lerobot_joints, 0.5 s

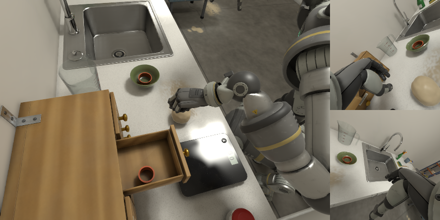R joints 142 12 -84 111 -91 96 -81, 481 82 292, 0 0 -100, 100 0 0, 81, tips 13 -10 103, 18 89 104, 3 90 105, -11 90 102, -24 88 86. L joints -31 61 68 138 57 -74 38, 447 450 135, 20 8 -98, -93 -30 -22, 15, tips 13 -26 104, 20 -53 106, 6 -53 105, -8 -34 55, -18 -33 50. Torso joints 200. Camera 350 774 606, 23 -51 -83, -87 -50 7
{"right_j1.pos": 142.4, "right_j2.pos": 12.4, "right_j3.pos": -84.2, "right_j4.pos": 111.2, "right_j5.pos": -90.7, "right_j6.pos": 95.8, "right_j7.pos": -81.4, "right_grip.pos": 100, "right_thumb_x.pos": 12.5, "right_thumb_y.pos": -10.3, "right_thumb_z.pos": 103.3, "right_index_x.pos": 17.8, "right_index_y.pos": 89.0, "right_index_z.pos": 104.3, "right_middle_x.pos": 3.3, "right_middle_y.pos": 89.6, "right_middle_z.pos": 105.3, "right_ring_x.pos": -10.6, "right_ring_y.pos": 89.9, "right_ring_z.pos": 102.2, "right_little_x.pos": -23.7, "right_little_y.pos": 87.8, "right_little_z.pos": 85.8, "left_j1.pos": -31.2, "left_j2.pos": 60.6, "left_j3.pos": 67.8, "left_j4.pos": 138.3, "left_j5.pos": 56.5, "left_j6.pos": -74.2, "left_j7.pos": 37.6, "left_grip.pos": 19, "left_thumb_x.pos": 12.9, "left_thumb_y.pos": -25.5, "left_thumb_z.pos": 104.1, "left_index_x.pos": 20.3, "left_index_y.pos": -53.4, "left_index_z.pos": 105.8, "left_middle_x.pos": 5.6, "left_middle_y.pos": -53.4, "left_middle_z.pos": 105.3, "left_ring_x.pos": -8.0, "left_ring_y.pos": -33.9, "left_ring_z.pos": 55.3, "left_little_x.pos": -17.5, "left_little_y.pos": -33.2, "left_little_z.pos": 50.3, "t1.pos": 200.3}

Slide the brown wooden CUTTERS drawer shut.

{"right_j1.pos": 142.3, "right_j2.pos": 12.4, "right_j3.pos": -84.4, "right_j4.pos": 111.1, "right_j5.pos": -90.8, "right_j6.pos": 95.7, "right_j7.pos": -81.5, "right_grip.pos": 100, "right_thumb_x.pos": 12.5, "right_thumb_y.pos": -10.3, "right_thumb_z.pos": 103.3, "right_index_x.pos": 17.8, "right_index_y.pos": 89.0, "right_index_z.pos": 104.3, "right_middle_x.pos": 3.3, "right_middle_y.pos": 89.6, "right_middle_z.pos": 105.3, "right_ring_x.pos": -10.6, "right_ring_y.pos": 89.9, "right_ring_z.pos": 102.2, "right_little_x.pos": -23.7, "right_little_y.pos": 87.8, "right_little_z.pos": 85.8, "left_j1.pos": -31.8, "left_j2.pos": 33.9, "left_j3.pos": 81.4, "left_j4.pos": 139.7, "left_j5.pos": 63.0, "left_j6.pos": -64.0, "left_j7.pos": 13.9, "left_grip.pos": 20, "left_thumb_x.pos": 12.8, "left_thumb_y.pos": -25.3, "left_thumb_z.pos": 104.1, "left_index_x.pos": 20.3, "left_index_y.pos": -53.5, "left_index_z.pos": 105.8, "left_middle_x.pos": 5.6, "left_middle_y.pos": -53.5, "left_middle_z.pos": 105.3, "left_ring_x.pos": -8.1, "left_ring_y.pos": -34.0, "left_ring_z.pos": 55.2, "left_little_x.pos": -17.3, "left_little_y.pos": -33.2, "left_little_z.pos": 50.5, "t1.pos": 200.7}
